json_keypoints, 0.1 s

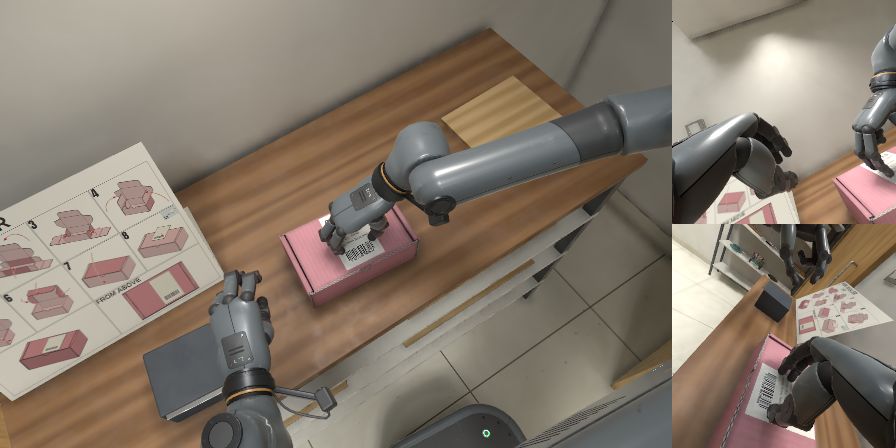R 513 57 92, 5 4 -100, 15 99 5, 44, tips 17 16 123, 26 77 125, 6 77 124, -13 40 66. L 455 244 193, 69 -26 -68, -70 -1 -71, 21, tips 16 -28 124, 25 -66 124, 6 -65 124, -13 -40 67. Base. Camera 158 201 858, 46 -15 -88, -43 -90 -7
{"right": {"points": [507.1, 52.8, 211.6, 508.0, 25.7, 90.4, 517.4, 89.0, 93.2], "thumb": [16.7, 16.3, 123.3], "index": [26.3, 76.9, 124.6], "middle": [5.6, 76.8, 124.4], "ring": [-13.1, 40.3, 66.4]}, "left": {"points": [372.5, 275.1, 274.4, 440.8, 244.1, 178.5, 469.8, 244.7, 207.8], "thumb": [16.5, -27.8, 123.8], "index": [25.2, -65.6, 124.2], "middle": [5.6, -65.3, 124.1], "ring": [-13.1, -40.2, 66.5]}, "base": [0.0, 0.0, 0.000]}

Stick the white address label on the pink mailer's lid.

{"right": {"points": [491.5, 51.1, 205.4, 492.6, 24.4, 84.2, 502.0, 87.6, 87.2], "thumb": [16.8, 16.8, 123.4], "index": [26.2, 77.3, 124.6], "middle": [5.6, 76.6, 124.4], "ring": [-13.1, 40.3, 66.3]}, "left": {"points": [370.8, 274.2, 275.4, 439.3, 243.3, 179.5, 468.2, 243.8, 208.9], "thumb": [16.4, -27.8, 123.9], "index": [25.1, -65.6, 124.2], "middle": [5.6, -65.2, 123.9], "ring": [-13.3, -40.2, 66.6]}}
